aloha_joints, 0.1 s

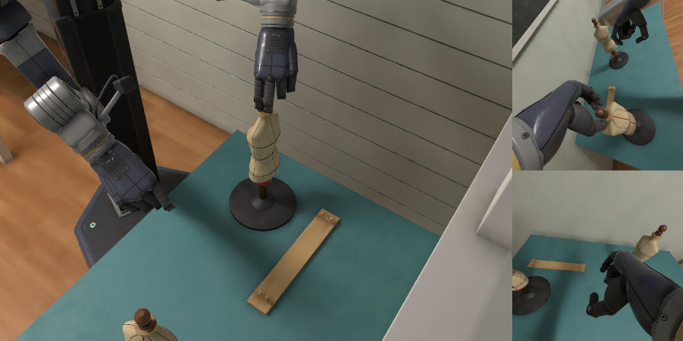R joints -38 30 37 110 6 -98 5, 491 -57 272, -4 42 -91, 100 9 0, 30, tips 16 16 107, 16 78 108, 6 44 74, -10 40 66, -22 40 59. L joints 72 102 -87 118 94 -51 14, 431 193 340, 0 0 -100, -82 57 1, 26, tips 15 -26 125, 23 -68 125, 6 -67 126, -10 -41 66, -21 -39 60. Torso joints 606. Base. Camera 1048 -194 989, -55 33 -77, 51 86 1
[1.265, 1.781, -1.515, 2.060, 1.636, -0.893, 0.244, 0.27, 0.015, -0.026, 0.125, 0.023, -0.068, 0.125, 0.006, -0.067, 0.126, -0.010, -0.041, 0.066, -0.021, -0.039, 0.060, -0.659, 0.526, 0.648, 1.917, 0.108, -1.702, 0.085, 0.31, 0.016, 0.016, 0.107, 0.016, 0.078, 0.108, 0.006, 0.044, 0.074, -0.010, 0.040, 0.066, -0.022, 0.040, 0.059, 0.606, 0.000, 0.000, 0.000]

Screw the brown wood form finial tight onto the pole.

[1.200, 1.738, -1.462, 2.152, 1.322, -1.091, 0.807, 0.27, 0.015, -0.026, 0.125, 0.024, -0.068, 0.125, 0.007, -0.067, 0.126, -0.010, -0.040, 0.066, -0.021, -0.039, 0.059, -0.659, 0.529, 0.646, 1.917, 0.107, -1.704, 0.085, 0.31, 0.015, 0.016, 0.107, 0.016, 0.078, 0.108, 0.006, 0.044, 0.074, -0.010, 0.040, 0.066, -0.021, 0.039, 0.058, 0.605, 0.000, 0.000, 0.000]
